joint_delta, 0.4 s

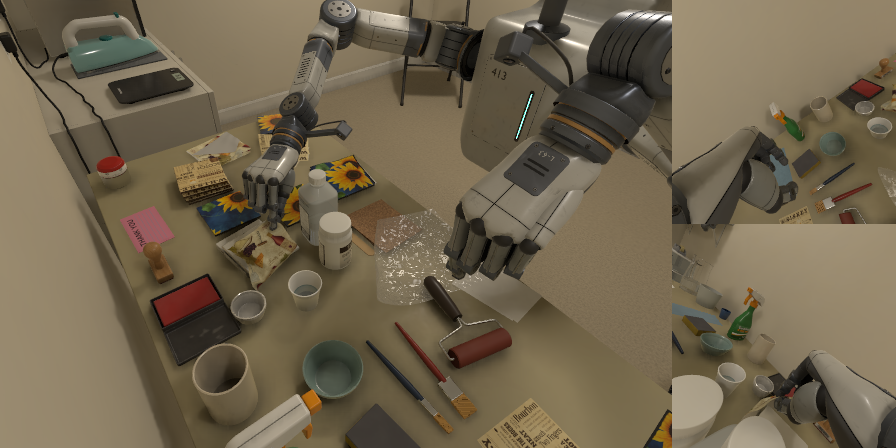R joints 105 41 -122 89 -145 5 -104, 602 -70 850, 35 36 -86, 75 45 49, 0, tips 13 39 125, 17 51 126, 6 43 69, -10 41 62, -21 40 56. L joints 102 50 -61 76 74 -94 23, 534 278 1024, -1 -4 -100, -100 0 1, 14, tips 15 -26 124, 15 -67 126, 6 -44 74, -10 -40 66, -21 -39 60. Torso joints 410. Camera 810 427 1335, -41 -60 -68, -82 57 0

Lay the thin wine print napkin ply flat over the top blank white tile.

R650351251448584392625501t502505499i500495498m500500500r500500500l500500500 L501499500499500499500501t500500500i499499500m500500500r500500500l500500500 T499
